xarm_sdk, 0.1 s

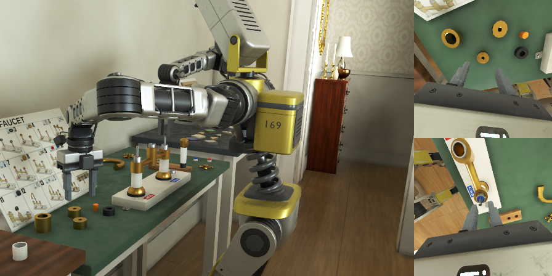R 354 -124 197, 1 2 -100, 99 -10 0, 24. L 391 319 97, 0 0 -100, -46 -89 0, 58. Base. Camera -290 1269 502, 32 -92 -20, -94 -34 6
right.set_servo_cartesian([354.0, -123.8, 197.0, 179.7, -1.3, 84.1])
right.set_gripper_position(184)
left.set_servo_cartesian([391.4, 319.2, 96.7, -179.9, 0.4, -27.7])
left.set_gripper_position(446)
base.move(0.0, 0.0, 0.0)

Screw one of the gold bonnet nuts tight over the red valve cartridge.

right.set_servo_cartesian([370.2, -156.9, 219.0, 179.6, -4.9, 69.1])
left.set_servo_cartesian([392.2, 318.7, 55.7, -180.0, -0.1, -18.7])
base.move(-0.1, 0.1, 0.0)
